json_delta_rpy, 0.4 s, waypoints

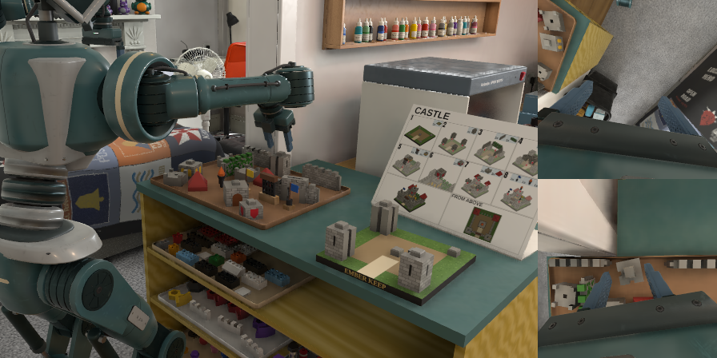R 598 -296 899, 40 -6 -92, -17 -99 -1, 56. L 478 233 1102, 0 0 -100, 0 100 0, 110. Base. Camera -820 -830 1322, 88 35 -33, 38 -93 2

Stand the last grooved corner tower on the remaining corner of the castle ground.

{"right": {"position": {"x": 0.7, "y": -3.3, "z": -41.6}, "rotation": {"roll": 0.0, "pitch": 0.0, "yaw": -0.3}}, "left": {"position": {"x": 0.1, "y": 0.0, "z": 0.0}}, "base": {"forward": -0.2, "left": -0.1, "turn_left": 0.0}}
